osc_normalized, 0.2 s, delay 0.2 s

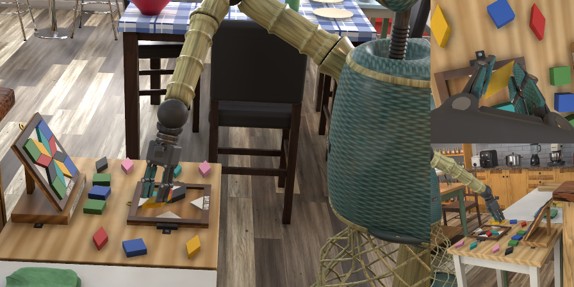R 682 92 88, 17 38 -91, 91 -42 0, 37. Camera 441 1729 1021, 4 -90 -42, -100 -6 3

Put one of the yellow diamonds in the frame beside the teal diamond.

[0.036, -0.118, -0.046, -0.009, -0.003, -0.193, 0.52]
